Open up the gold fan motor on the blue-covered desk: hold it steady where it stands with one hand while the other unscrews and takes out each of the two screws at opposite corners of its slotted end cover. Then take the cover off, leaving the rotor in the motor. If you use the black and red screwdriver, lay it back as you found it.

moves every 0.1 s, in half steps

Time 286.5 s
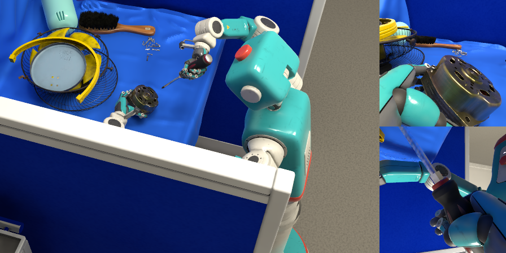C554 R508812524434476429542567439000t509536576i513528578m503525576r492531578l481530571e567830580 L478850528569554549550514414063t510512579i514425579m503425581r491427579l481433569e507840468

R517506503559456512500
R514516510561452512500
R512526520563450512500
R507534529565448513500
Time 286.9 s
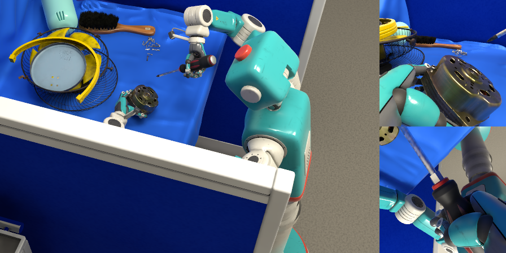C554 R511817527465509407547588491000t509536576i513528578m503525576r492531578l481530571e556826578 L478850528569554549550514414063t510512579i514425579m503425581r491427579l481433569e507840468

R502544536567448513500e461474484
R497550543569448513500e472460489
R494556550569448515500e480458491
R489560553567448515500e489462494
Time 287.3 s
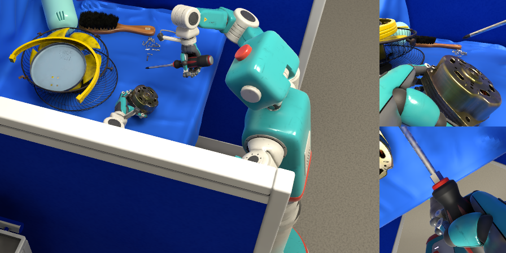C554 R510829538496553415529582550000t509536576i513528578m503525576r492531578l481530571e551818576 L478850528569554549550514414063t510512579i514425579m503425581r491427579l481433569e507840468

R485560555565450513500e491464493
R481558556565452513500e491468493
R479556554561452512500e492472491 Le499494504
R476554551559454512500e492476491
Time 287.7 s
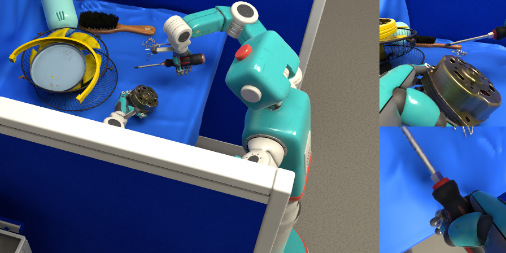C554 R507841549513582444502556583000t509536576i513528578m503525576r492531578l481530571e550811574 L478850528569554549550514414063t510512579i514425579m503425581r491427579l481433569e507839468

R475548547555458511500e490486491
R476544541549462512500e486500492
R477538534542466511500e487508494
R478532528538468510500e487510494
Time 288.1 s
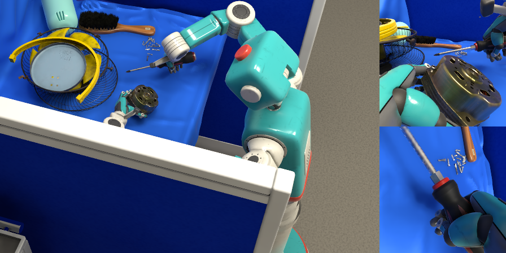C554 R501851560516597481474522594000t509536576i513528578m503525576r492531578l481530571e548810573 L478850528569554549550514414063t510512579i514425579m503425581r491427579l481433569e507839468

R481526521534474506500
R485520517527480506500
R491516510517488503500
R498512500
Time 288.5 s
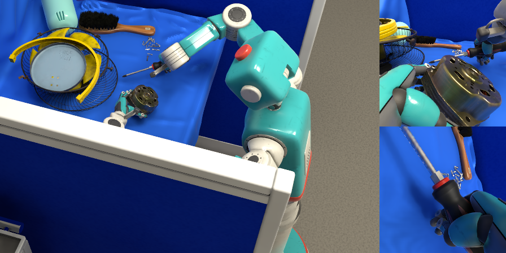C554 R498856564514599503459503591000t509536576i513528578m503525576r492531578l481530571e547812573 L478850528569554549550514414063t510512579i514425579m503425581r491427579l481433569e507839468

R502508498500498502500
R504504497
hold
Lt497496501i499505502
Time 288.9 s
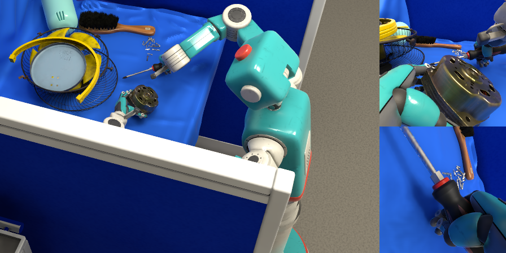C554 R498857564513599503458503591000t509536576i513528578m503525576r492531578l481530571e547812573 L478850528569554549550514414063t510512579i514425579m503425581r491427579l481433569e507839468

R502498498
hold
hold
Rt505513492i499495498m500501501l503498499
Rt502505497i500498499l501500500
